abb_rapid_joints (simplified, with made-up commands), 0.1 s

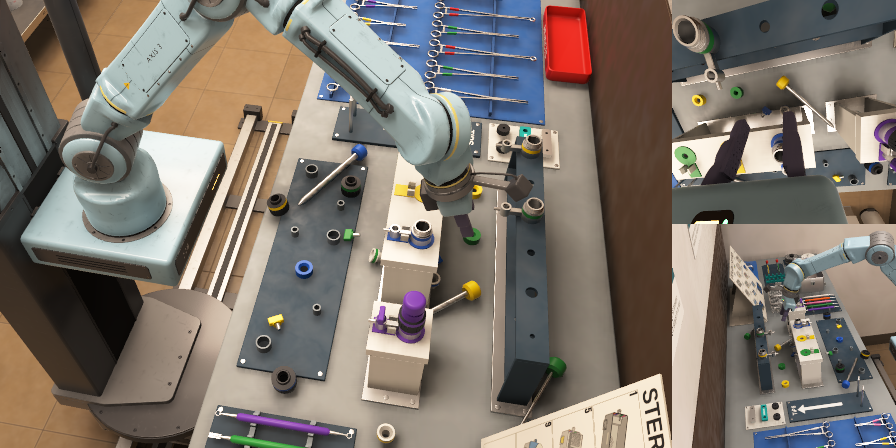R joints -10 35 -30 86 18 53 131, 673 -90 183, 37 1 -93, 4 -100 1, 40. Torso joints 529. Base. Camera 605 -710 917, -12 62 -77, 98 20 0
MoveAbsJ [-9.7,34.6,-30.4,86.4,17.8,52.7,131.4], v10, fine, tool0;
g_MoveTo 40.3;
Set_torso [529.1];
Set_base [0.0,0.0,0.0];

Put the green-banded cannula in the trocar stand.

MoveAbsJ [-10.5,40.7,-32.1,71.9,11.3,66.4,134.5], v600, fine, tool0;
g_MoveTo 45.3;
Set_base [0.0,0.1,0.0];
